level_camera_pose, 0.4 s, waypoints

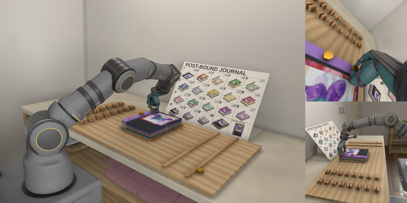R 18 364 1112, 0 100 0, -52 0 85, 8, tips 15 24 90, 15 53 91, 5 37 61. Base. Camera 1254, 1 28 96, 100 -5 0
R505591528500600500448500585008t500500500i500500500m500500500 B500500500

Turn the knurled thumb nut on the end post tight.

R505591527500600499537501593000t501516492i503484491m500500495
